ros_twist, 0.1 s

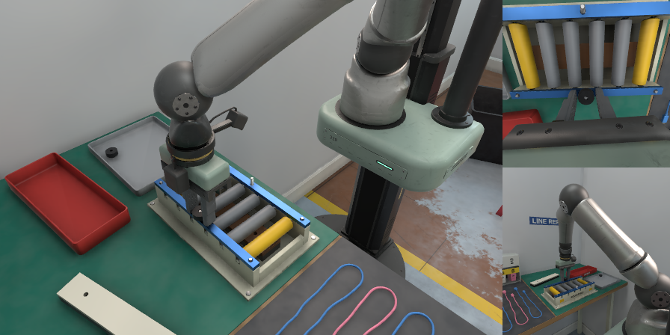R 550 6 74, 0 0 -100, -7 100 0, 32. Base. Camera 786 392 539, -52 -57 -64, -73 68 -1

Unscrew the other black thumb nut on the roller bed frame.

twist: {linear: {x: 0.000, y: 0.000, z: 0.000}, angular: {x: 0.00, y: 0.00, z: 0.00}}
gripper: {position: 0.000}
cmd_vel: {linear: {x: 0.000, y: 0.000}, angular: {z: 0.00}}
